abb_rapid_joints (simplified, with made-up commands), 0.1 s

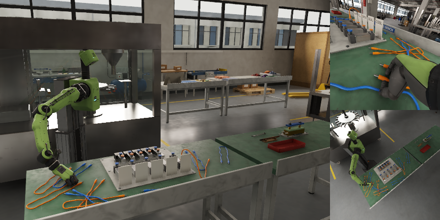R joints -49 78 59 37 107, 285 -617 849, 12 37 -92, 95 -32 -1, 9, tips 17 30 106, 18 64 108, 7 44 74, -10 40 66. Torso joints 745. Base. Camera 1109 -1832 1629, -22 94 -24, 97 23 1
MoveAbsJ [-49.2,78.0,59.1,37.0,106.9], v10, fine, tool0;
g_MoveTo 9.3;
Set_thumb [17.5,29.8,106.3];
Set_index [17.6,64.4,107.7];
Set_middle [6.5,44.0,73.7];
Set_ring [-10.0,40.3,66.4];
Set_torso [744.8];
Set_base [0.0,0.0,0.0];

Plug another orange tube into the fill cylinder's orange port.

MoveAbsJ [-49.1,77.7,59.7,35.5,106.5], v60, fine, tool0;
Set_index [17.4,64.4,107.7];
Set_middle [6.5,44.0,73.9];
Set_ring [-9.9,39.5,65.8];
Set_base [0.2,0.0,0.0];
